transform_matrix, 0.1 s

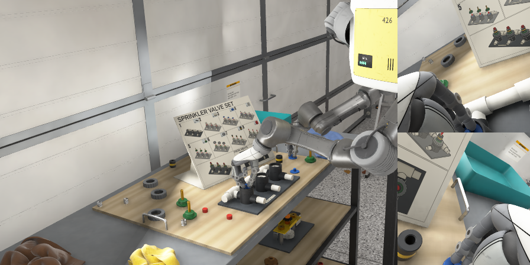R 106 -483 34, 0 0 -100, -8 -100 0, 5, tips 16 37 135, 26 58 136, 7 57 136, -11 43 71. L 489 -210 89, 0 0 -100, -72 69 0, 4, tips 17 -39 134, 25 -59 135, 6 -57 135, -11 -45 63. Base. Camera 1172 1059 741, -36 -88 -30, -91 40 -7
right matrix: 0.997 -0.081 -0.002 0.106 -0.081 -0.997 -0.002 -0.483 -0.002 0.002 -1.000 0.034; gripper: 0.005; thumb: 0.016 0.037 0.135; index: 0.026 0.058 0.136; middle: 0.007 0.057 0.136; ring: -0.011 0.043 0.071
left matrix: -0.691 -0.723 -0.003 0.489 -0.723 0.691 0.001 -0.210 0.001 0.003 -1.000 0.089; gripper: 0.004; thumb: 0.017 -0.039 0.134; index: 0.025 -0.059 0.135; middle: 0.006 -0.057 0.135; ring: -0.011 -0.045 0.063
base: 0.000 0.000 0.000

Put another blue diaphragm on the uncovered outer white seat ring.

right matrix: 0.997 -0.081 -0.002 0.106 -0.081 -0.997 -0.002 -0.483 -0.002 0.002 -1.000 0.033; gripper: 0.000; thumb: 0.017 0.048 0.132; index: 0.025 0.057 0.134; middle: 0.006 0.056 0.134; ring: -0.011 0.043 0.068
left matrix: -0.691 -0.723 -0.002 0.490 -0.723 0.691 0.000 -0.210 0.001 0.001 -1.000 0.087; gripper: 0.000; thumb: 0.016 -0.044 0.133; index: 0.025 -0.057 0.134; middle: 0.006 -0.056 0.134
